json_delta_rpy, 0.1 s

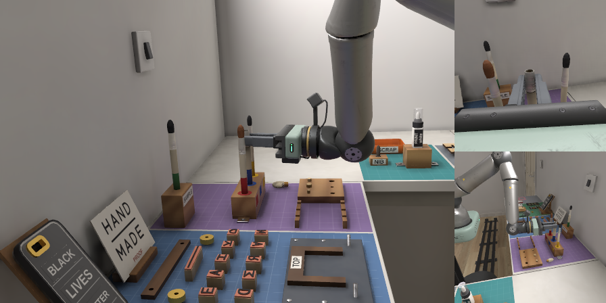R 595 -244 149, 99 -13 3, -13 -99 0, 16. Base. Camera 442 718 374, 20 -95 -25, -98 -19 -7

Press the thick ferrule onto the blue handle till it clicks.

{"arm": {"position": {"x": -0.1, "y": -0.1, "z": -2.9}, "grip": 0.00}}
